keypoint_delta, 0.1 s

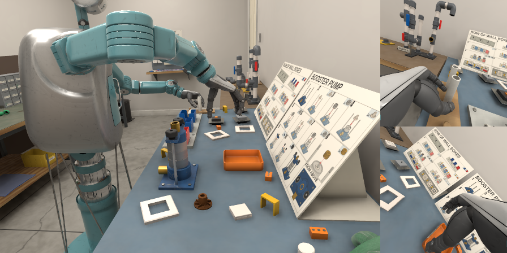R 100 229 816, 0 100 0, 98 0 22, 85, tips 15 -3 124, 21 97 125, 4 96 125. L 27 341 1408, 33 57 -75, -92 0 -40, 18, tips 15 -24 124, 15 -70 126, 6 -43 74. Base. Camera 382, -2 31 95, 100 7 0

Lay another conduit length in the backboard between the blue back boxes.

R500500500496500499505500501t500500500i500500500m500500500 L502503495507500504494500498t500495500i500506500m500500500 B500500500
